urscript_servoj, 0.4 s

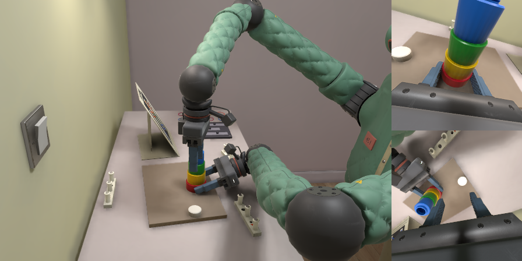R joints 126 13 -116 94 -55 74 86, 733 105 167, -1 0 -100, 30 95 0, 58. L joints 98 28 -110 128 -160 95 110, 719 2 27, 93 5 -37, 5 -100 0, 61. Torso joints 449. Camera 814 861 597, -9 -91 -41, -100 9 2
servoj([2.1971, 0.2316, -2.0228, 1.6463, -0.9628, 1.2923, 1.4923]) # right
rq_move(121) # right
servoj([1.7176, 0.4925, -1.9182, 2.2415, -2.7950, 1.6557, 1.9283]) # left
rq_move(114) # left
set_torso([0.449])

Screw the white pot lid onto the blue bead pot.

servoj([2.0520, 0.2263, -1.9242, 1.6411, -1.1150, 1.3248, 0.7405]) # right
servoj([1.7185, 0.4933, -1.9160, 2.2410, -2.7890, 1.6536, 1.9266]) # left
rq_move(127) # left
set_torso([0.448])
